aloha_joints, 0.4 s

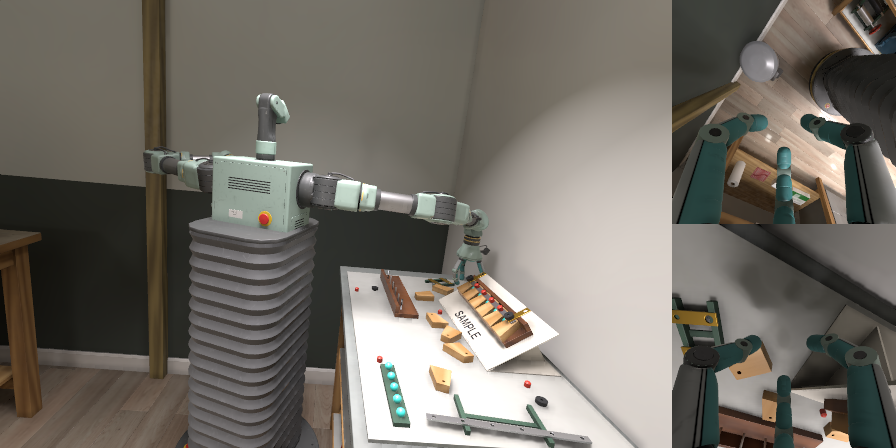R joints 82 74 -97 54 -110 91 -63, 419 -678 77, 0 0 -100, -96 -28 0, 59, tips 0 -38 146, 33 19 147, -32 19 147. L joints 103 78 -97 126 -122 114 -80, 354 383 197, 0 0 -100, 0 -100 0, 44, tips 0 30 147, 25 -15 146, -26 -15 147. Torso joints 434. Base. Camera -1035 -611 547, 93 31 -21, 33 -94 9
[1.794, 1.368, -1.695, 2.197, -2.133, 1.983, -1.395, 0.31, 0.000, 0.030, 0.147, 0.025, -0.015, 0.146, -0.026, -0.015, 0.147, 1.430, 1.283, -1.697, 0.949, -1.918, 1.592, -1.102, 0.42, 0.000, -0.038, 0.146, 0.033, 0.019, 0.147, -0.032, 0.019, 0.147, 0.434, 0.000, 0.000, 0.000]

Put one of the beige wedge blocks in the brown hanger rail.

[1.796, 1.369, -1.694, 2.197, -2.132, 1.985, -1.397, 0.31, 0.000, 0.030, 0.146, 0.026, -0.015, 0.146, -0.026, -0.015, 0.146, 1.452, 1.316, -1.696, 1.077, -1.956, 1.604, -1.007, 0.42, 0.000, -0.037, 0.146, 0.033, 0.019, 0.147, -0.032, 0.019, 0.147, 0.434, 0.000, 0.000, 0.000]
